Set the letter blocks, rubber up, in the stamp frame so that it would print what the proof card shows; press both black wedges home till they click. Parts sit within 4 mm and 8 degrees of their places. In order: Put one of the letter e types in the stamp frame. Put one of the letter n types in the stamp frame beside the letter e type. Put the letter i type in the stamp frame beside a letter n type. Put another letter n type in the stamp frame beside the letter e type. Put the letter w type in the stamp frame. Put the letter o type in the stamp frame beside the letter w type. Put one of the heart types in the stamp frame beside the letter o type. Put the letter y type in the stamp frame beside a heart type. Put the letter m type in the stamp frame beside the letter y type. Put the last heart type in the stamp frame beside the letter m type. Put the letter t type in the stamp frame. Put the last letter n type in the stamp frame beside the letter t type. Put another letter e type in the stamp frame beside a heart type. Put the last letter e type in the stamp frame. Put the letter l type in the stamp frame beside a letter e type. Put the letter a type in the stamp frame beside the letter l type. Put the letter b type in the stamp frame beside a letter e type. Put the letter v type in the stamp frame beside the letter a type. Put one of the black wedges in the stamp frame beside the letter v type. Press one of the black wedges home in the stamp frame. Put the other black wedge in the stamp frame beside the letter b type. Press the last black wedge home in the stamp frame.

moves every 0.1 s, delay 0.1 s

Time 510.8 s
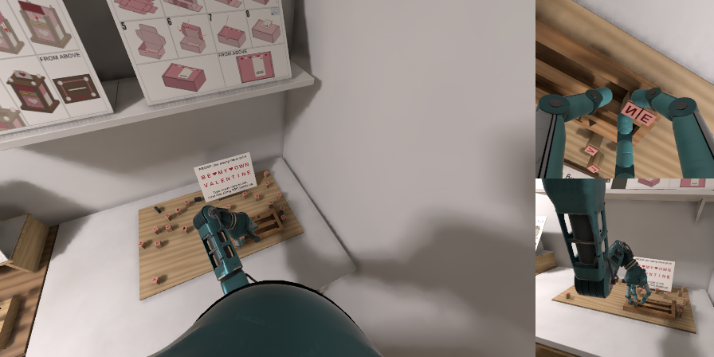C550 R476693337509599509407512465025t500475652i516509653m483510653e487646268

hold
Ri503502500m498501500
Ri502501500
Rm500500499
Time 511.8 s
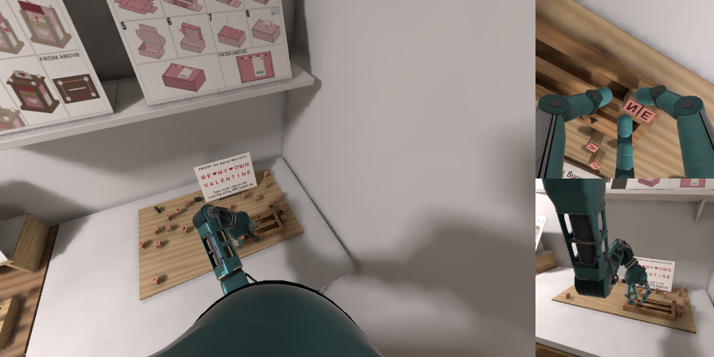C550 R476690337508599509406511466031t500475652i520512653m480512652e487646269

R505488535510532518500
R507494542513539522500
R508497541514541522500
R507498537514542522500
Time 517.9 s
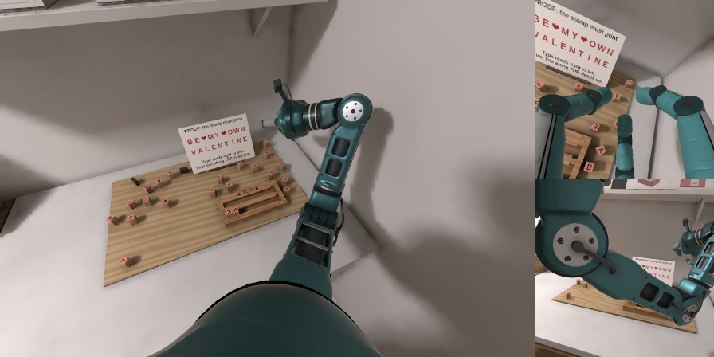C550 R508590379463557573592512537031t500475652i520512653m480512652e530614308

R500521500e500521500
R500521500e500521500
R500520500e500520500
R500517500e501518501
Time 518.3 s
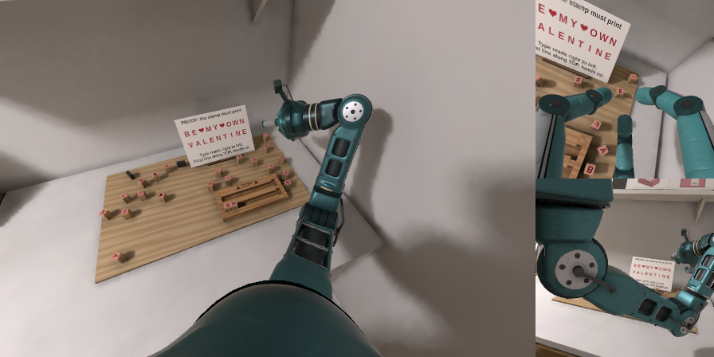C550 R508590379463557573592512537031t500475652i520512653m480512652e530614308

R500514500e501517502
R500510500e501512502
R500506500e500506501
hold
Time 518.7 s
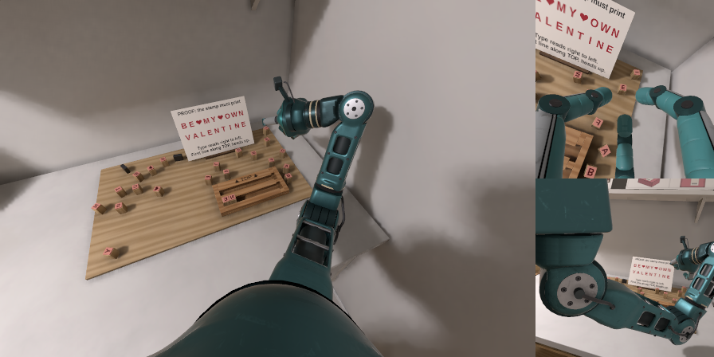C550 R508588379463557573592512537031t500475652i520512653m480512652e531611309

hold
hold
hold
R498506512490505503500
R495513525478511506500
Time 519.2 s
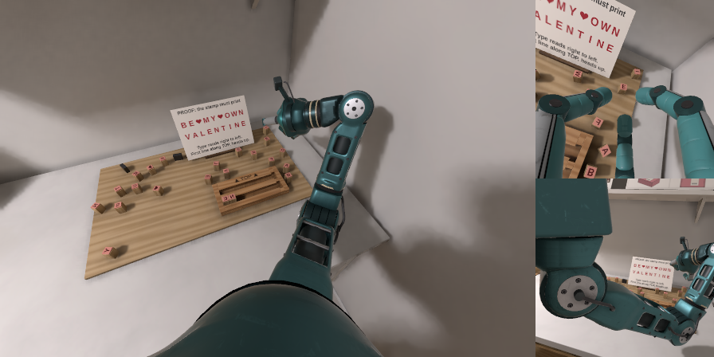C550 R508589379464559573593513536031t500475652i520512653m480512652e530610310

R493519536470518509500
R491523542467523510500
R491525546470526511500
R491526547475528511500
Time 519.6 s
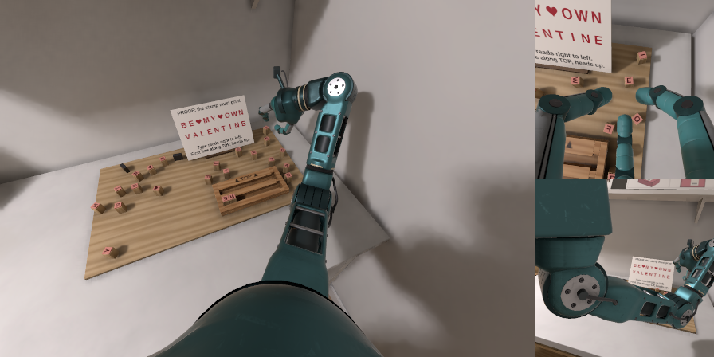C550 R505599397471584547593536492031t500475652i520512653m480512652e523598319

R491528550483530513500
R490530551490530514500
R492531547498527516500
R494528539504522516500
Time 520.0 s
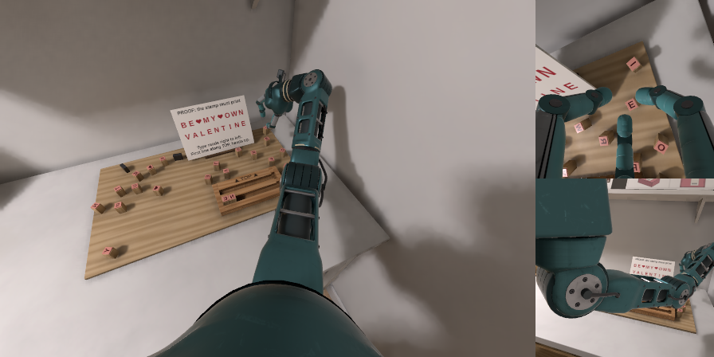C550 R501610416472587541575546453031t500475652i520512653m480512652e518591323

R498522522505514510500
R499515508
R500507502
hold
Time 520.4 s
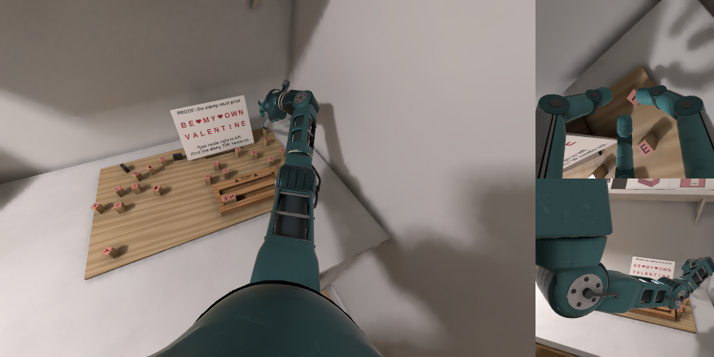C550 R500618424469581549560557444031t500475652i520512653m480512652e516594322

R500501500500500500500
hold
hold
R498506503500499500500i502501499m498501500
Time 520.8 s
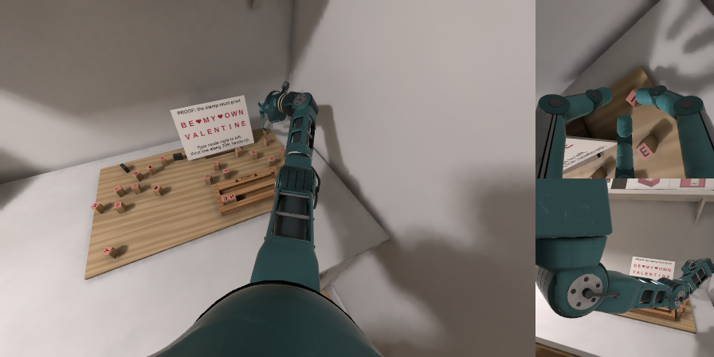C550 R500618424469581549560557444031t500475652i520512653m480512652e516594322

R496513505
R496515506500499500500i502501500
R497514505
R499510503
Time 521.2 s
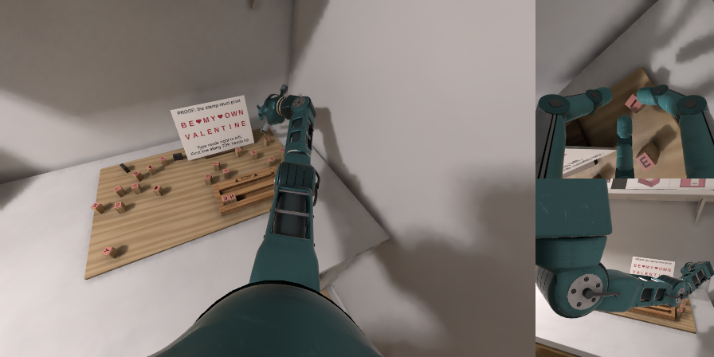C550 R498623426468581549561557445034t500475652i522513652m478513653e516590323

R500507500
R500503500
hold
hold
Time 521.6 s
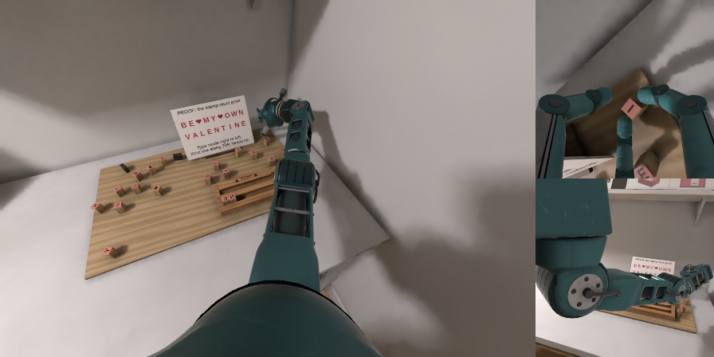C550 R498626426468581549561557445034t500475652i522513653m478513653e516590323

hold
Ri497498501m503498501
hold
Ri496498500
Ri495497499m505497499
hold
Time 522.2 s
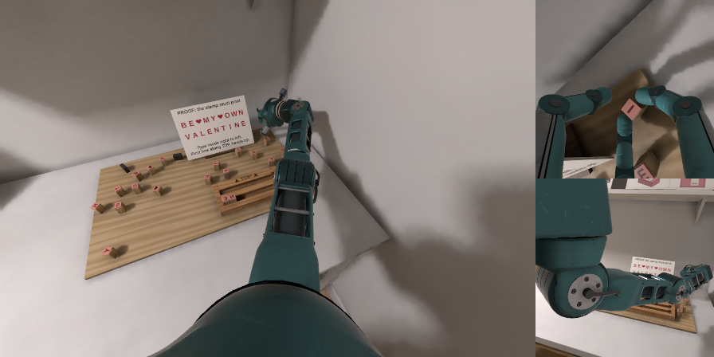C550 R498626426468581549561557445030t500475652i519511653m481511653e516590323

hold
Ri497498499m503498499
Ri495497498m505497498
Rm506497498
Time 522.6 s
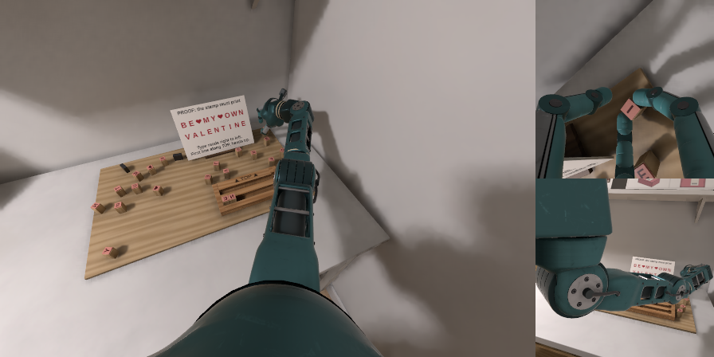C550 R498626426468581549561557445026t500475652i517510653m483510653e516590323

Ri494497498
hold
Rm506497497
hold
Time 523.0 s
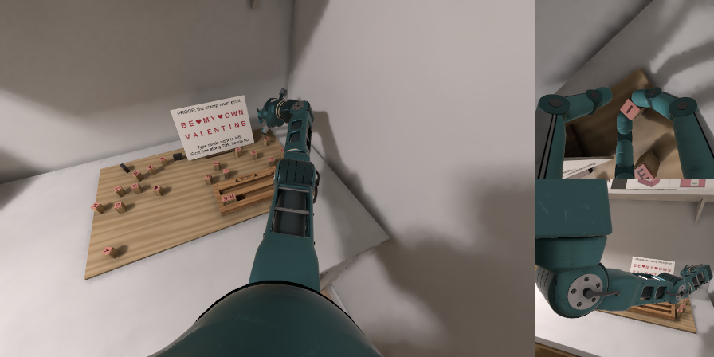C550 R498626426468581549561557445025t500475652i516509653m484509653e516590323

R500497500
R500493500e500494500
R500488500e500488500
R500483500e500484500
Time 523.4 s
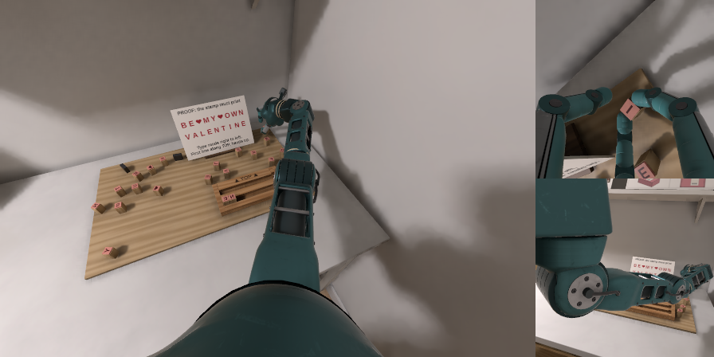C550 R498626426468581549561557445025t500475652i516509653m484509653e516589323

R500480499e500483500
R500475500e500480500
R500478500e500481500
R500482500e500482500
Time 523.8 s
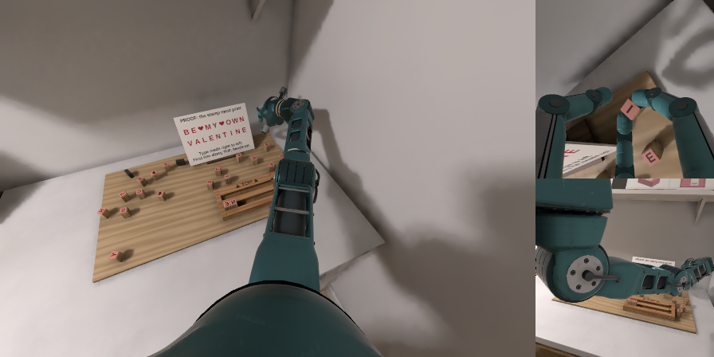C550 R498624426468581549561557445025t500475652i516509653m484509653e516589324

R500483500e500482500
R500482500e500482500
R500482500e500482500
R500482500e500483500
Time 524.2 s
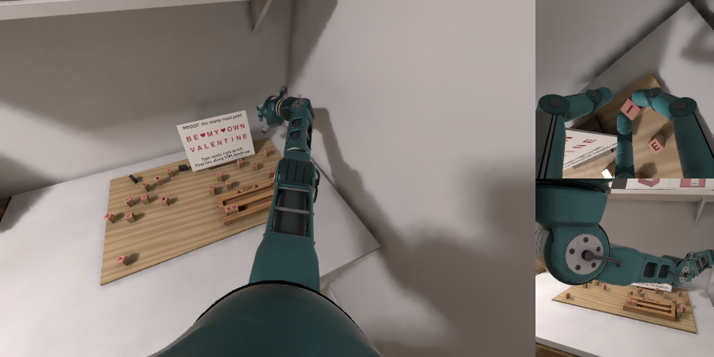C550 R498624426468581549561557445025t500475652i516509653m484509653e516589323

R500483500e500484500
R500485500e500484499
R500484500e500483499
R500482500e500483500
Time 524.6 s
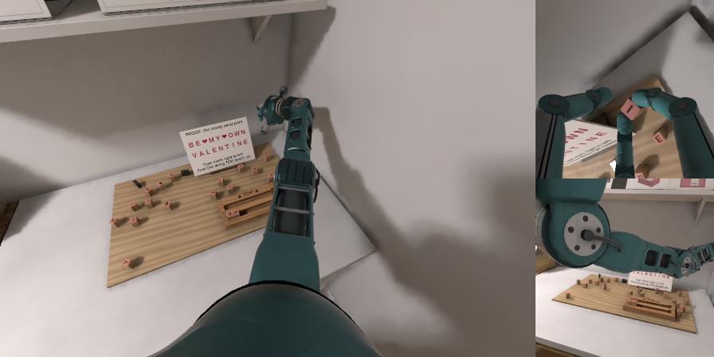C550 R498624426468581549561557445025t500475652i516509653m484509653e516590323

R500482500e500484500
R500484500e500485499
R500485500e500484499
R500484500e500483499
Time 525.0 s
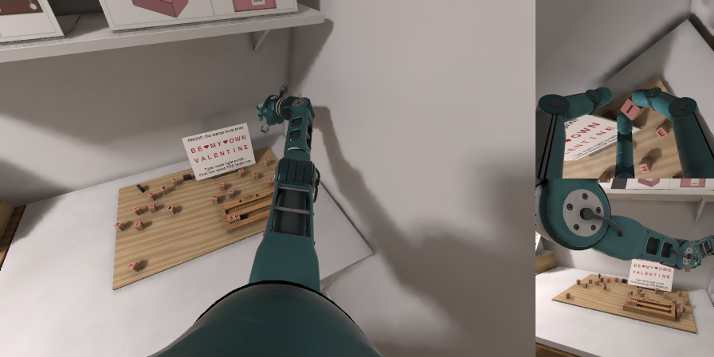C550 R498624426468581549561557445025t500475652i516509653m484509653e516589324

R500482499e500483499
R500480499e500481500
R500480500e500479500
R500480500e500480500
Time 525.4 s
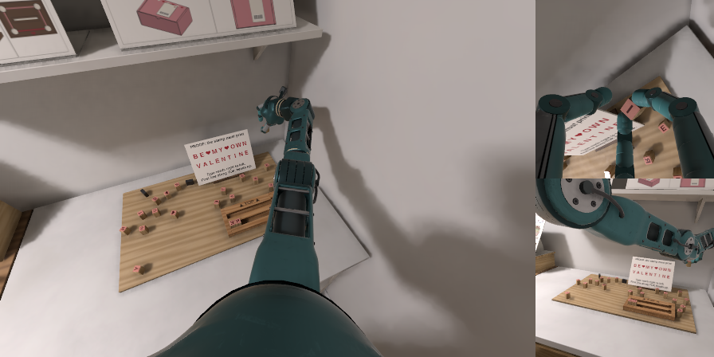C550 R498624426468581549561557445025t500475652i516509653m484509653e516590323

R500481500e500481500
R500482500e500481500
R500482500e500481500
R500480500e500481500
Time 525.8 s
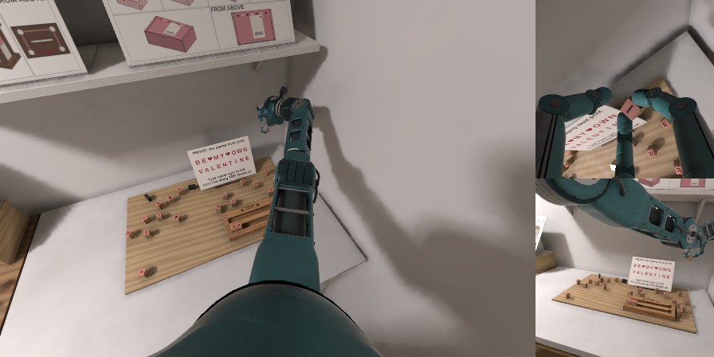C550 R498624426468581549561557445025t500475652i516509653m484509653e516589323

R500481500e500481500
R500482500e500481500
R500485500e500481500
R500489500e500483500
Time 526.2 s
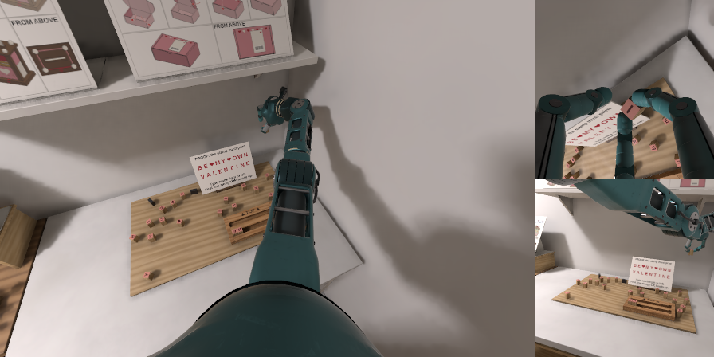C550 R498624426468581549561557445025t500475652i516509653m484509653e516589323

R500494500e500490499
hold
R500500500
hold
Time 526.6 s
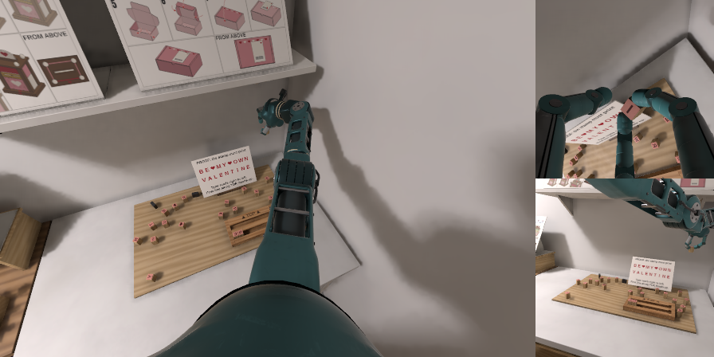C550 R498626426468581549561557445025t500475652i516509653m484509653e516590323

hold
R498504494501492490500
R496511488501483479500
R495517483502475471500
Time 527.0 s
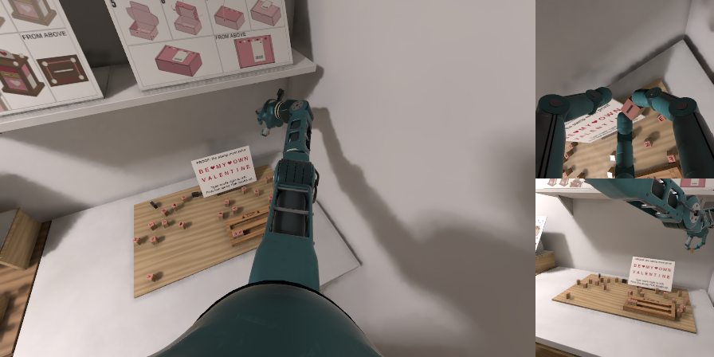C550 R498629424475585546575547453025t500475652i516509653m484509653e514590324

R494520480502469467500
R494522478501465466500
R494522477501462467500
R494523477500460469500
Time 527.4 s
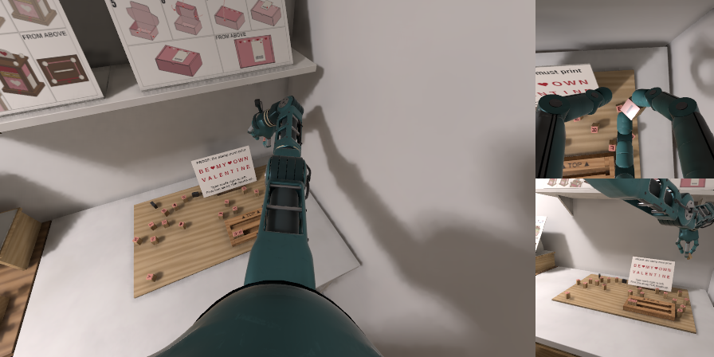C550 R496640414499591542600497508025t500475652i516509653m484509653e509589325

R494523477500459471500
R494522478499458474500
R494523478498457476500
R495521480498455479500
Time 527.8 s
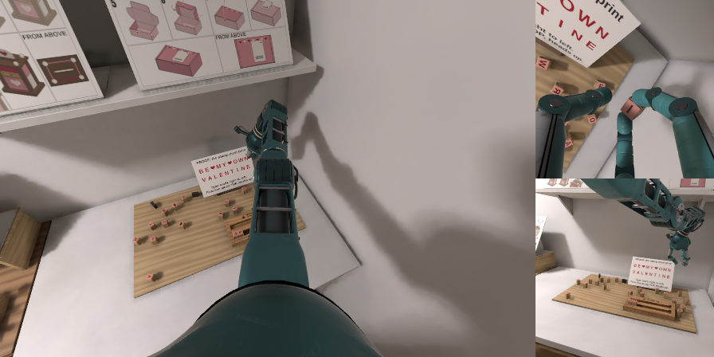C550 R494648406506590544574466558025t500475652i516509653m484509653e502591324

R495522480497454481500
R495521480496453483500
R495521481496453485500
R494520481495452486500
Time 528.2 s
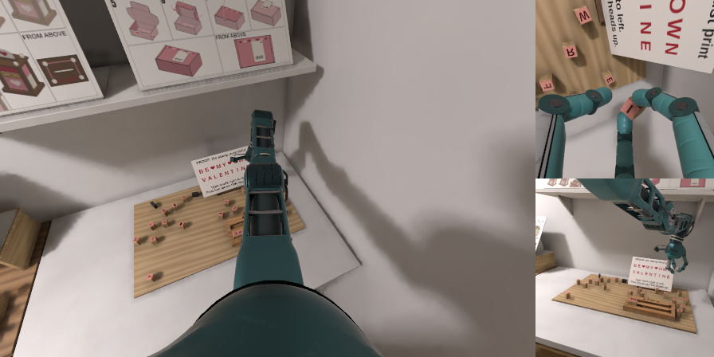C550 R492657397499591542509458590025t500475652i516509653m484509653e497595323

R495518481494452487500
R494516481493452488500
R494516479491452488500
R494513477490452488500
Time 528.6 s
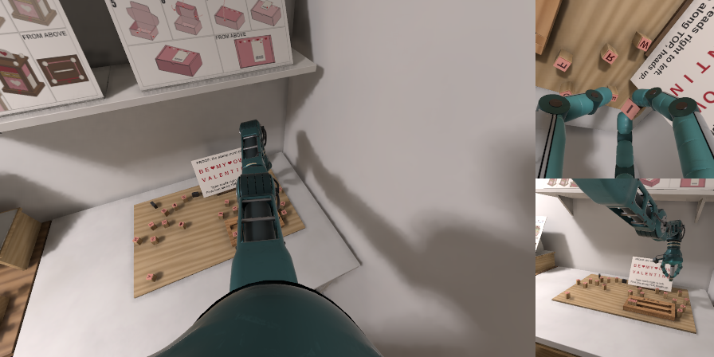C550 R489665388490596528440472575025t500475652i516509653m484509653e492601320

R494511474490453488500
R493510469489454487500
R492508464489455485500
R492505460491460483500
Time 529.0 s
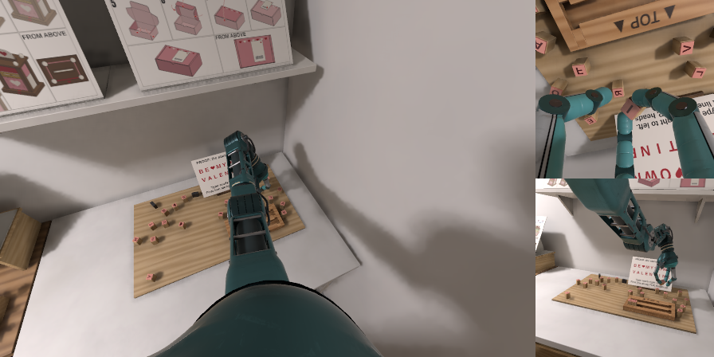C550 R486670373500600505401499512025t500475652i516509653m484509653e486615310

R492502457495467482500
R492500452499473480500
R493499447503479478500
R493502443509483473500
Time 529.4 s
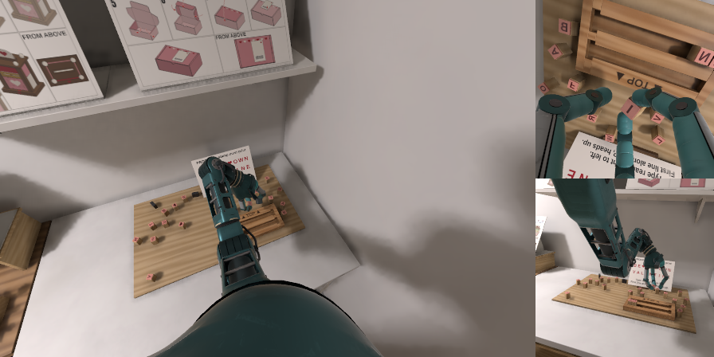C550 R484669355524597508406525479025t500475652i516509653m484509653e480635288

R493507445513486471500
R493516462511491478500
R494523483506496489500
R496522496502498496500
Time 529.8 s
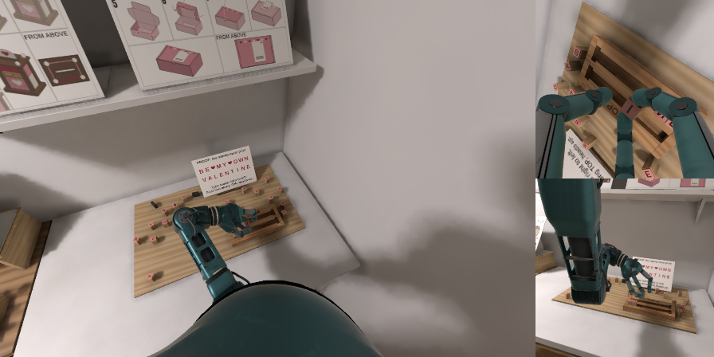C550 R482675339550582527422557472025t500475652i516509653m484509653e481645268

R498515499
R499507499
hold
R500500500
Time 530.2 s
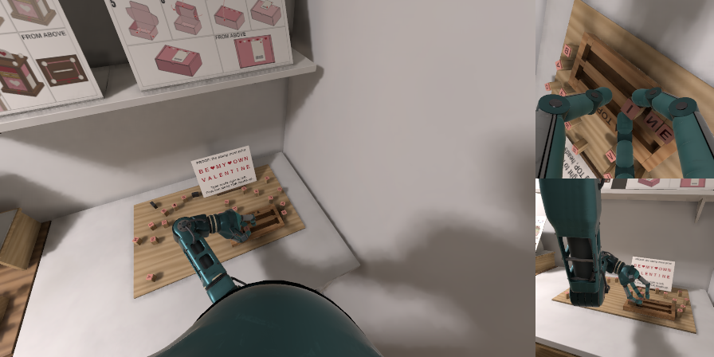C550 R482679338551582528423557472025t500475652i516509653m484509653e481645267

hold
hold
hold
R499501500499501500500
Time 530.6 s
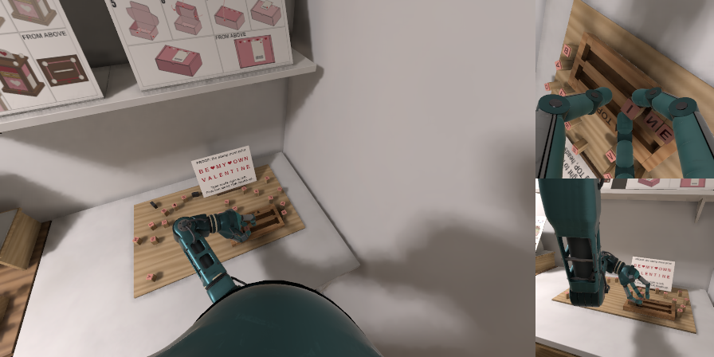C550 R482679338550582528423557472025t500475652i516509653m484509653e481645267

R498502500497501500500
R498503500496501500500
R499504500
R499503500499500499500
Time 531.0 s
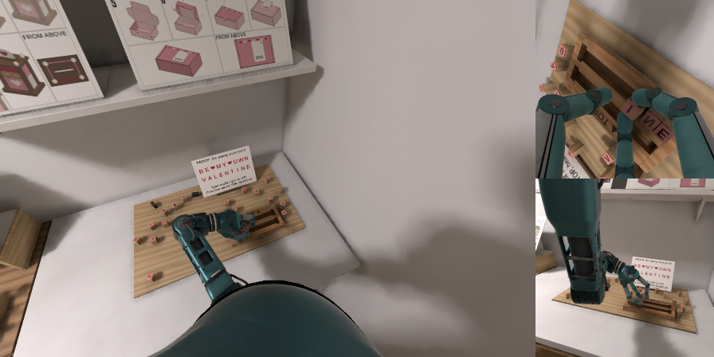C550 R481680338551583524423556470025t500475652i516509653m484509653e480644268

R500502499499500499500
R499502500497500499500
R499503501494500498500
R498504502493500497500
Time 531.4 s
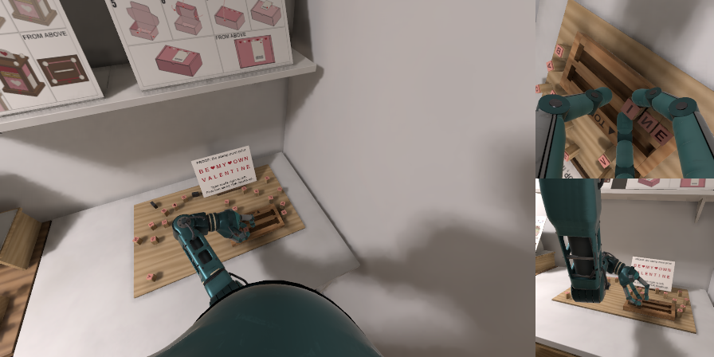C550 R481681338553583520424556468025t500475652i516509653m484509653e479643270

R497505502494500498500
R497505501496500499500
R498502500498500499500
hold
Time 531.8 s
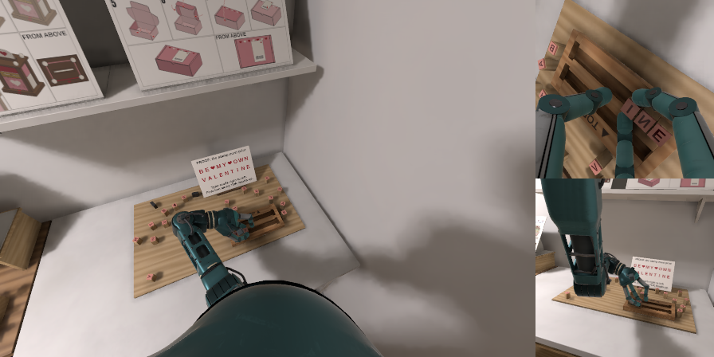C550 R480683339555582514425556464025t500475652i516509653m484509653e477641273

hold
Ri502501500m502499499
Ri503502499m497502499
hold
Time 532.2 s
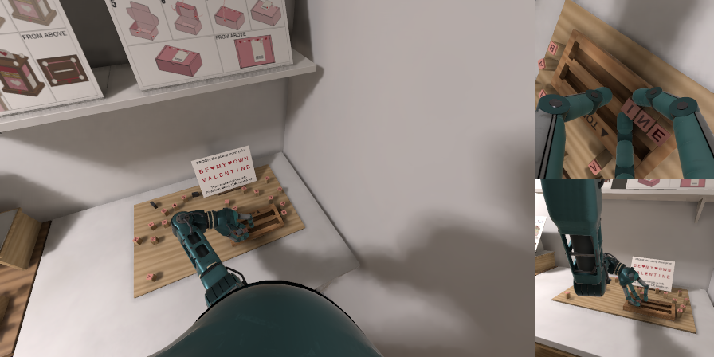C550 R480683339555582514425556464027t500475652i518511653m483510652e476641273

Ri503502499
Rm497502501
Ri501501501m498501501
hold
Ri499500500
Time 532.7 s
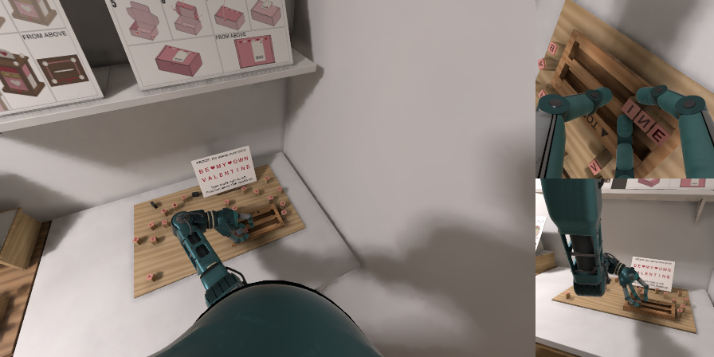C550 R480683339555582514425556464032t500475652i520512653m480512652e477641273

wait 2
R500496500
R500492500
R501489500
R501486500
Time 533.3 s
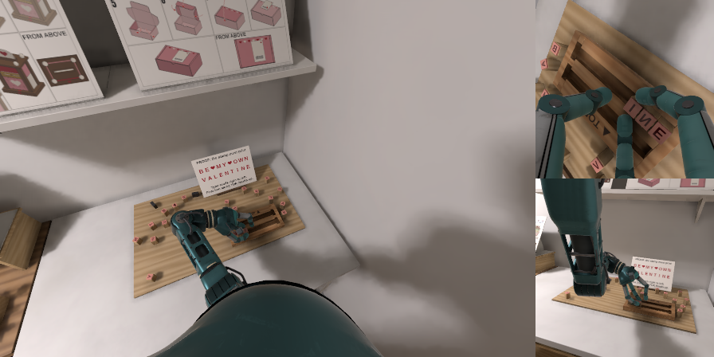C550 R480681339555582514425556464031t500475652i520512652m480512652e477642273

R500479500
R500474500
R500482500
R500493500
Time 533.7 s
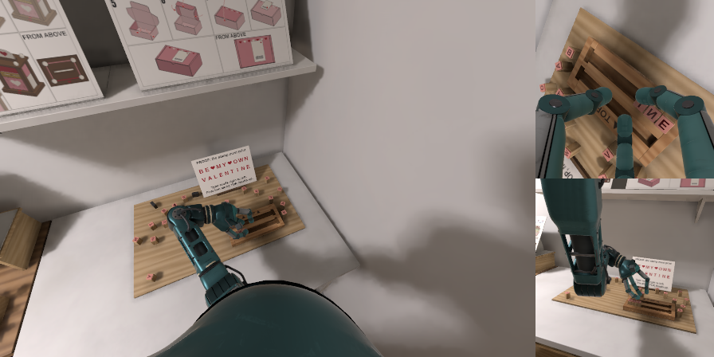C550 R480671339555582514425556464031t500475652i520512652m480512652e476641273

hold
hold
hold
B500500507
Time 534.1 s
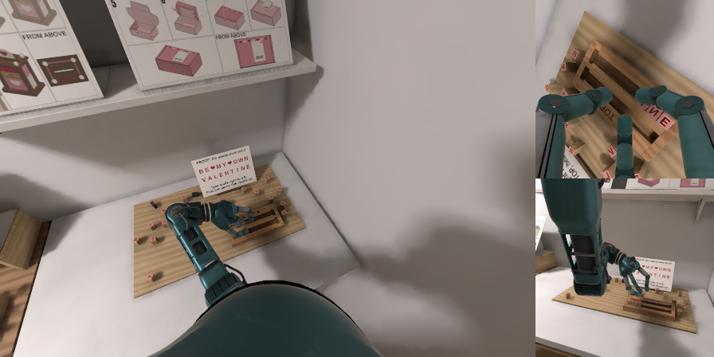C550 R480671339555582514425556464031t500475652i520512652m480512652e476641273

B501500521
B502500537
R499501500 B502500550
R498501500 B502500559
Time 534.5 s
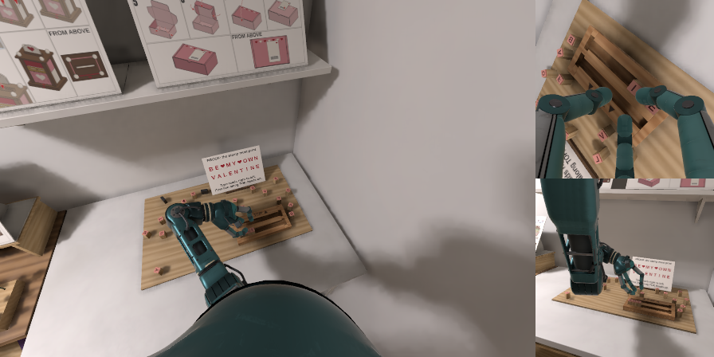C550 R480671339555582514425556464031t500475652i520512652m480512652e476641273

B503500567
B503500571
B503500571
B503500569
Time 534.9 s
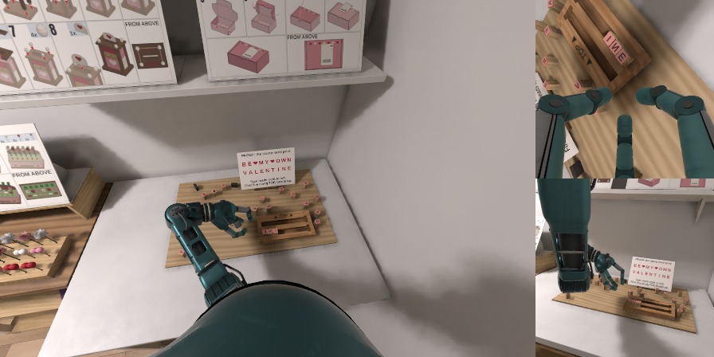C550 R479671339555582514425556464031t500475652i520512652m480512652e476641273

B502500563
B502500554
B501500542
R501499500 B500500528
